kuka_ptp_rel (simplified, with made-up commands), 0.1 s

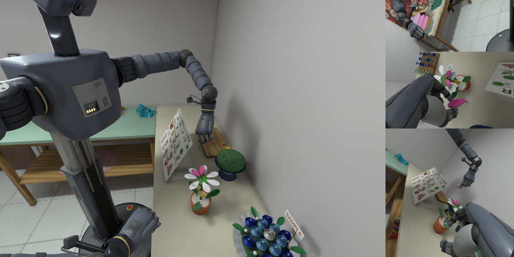R joints 78 61 -112 96 -19 44 72, 441 -181 251, 0 42 -91, 0 91 42, 18, tips 15 24 124, 15 70 125, 6 44 74, -10 40 66, -22 39 59. L joints 101 60 -116 109 104 -50 -58, 485 237 319, 22 22 -95, 7 97 24, 5, tips 16 -33 124, 15 -61 125, 6 -43 70, -10 -41 63, -22 -40 56. Torso joints 876. Base. Camera 664 -408 802, -30 79 -53, 92 38 5

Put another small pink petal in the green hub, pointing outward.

R: PTP_REL {A1 -0.13, A2 -0.07, A3 0.03, A4 -0.10, A5 0.03, A6 -0.01, A7 -0.10}
R: GRIP(17.5)
L: PTP_REL {A1 -0.72, A2 -2.44, A3 0.75, A4 -1.40, A5 2.54, A6 -2.71, A7 -6.32}
L: GRIP(0.9)
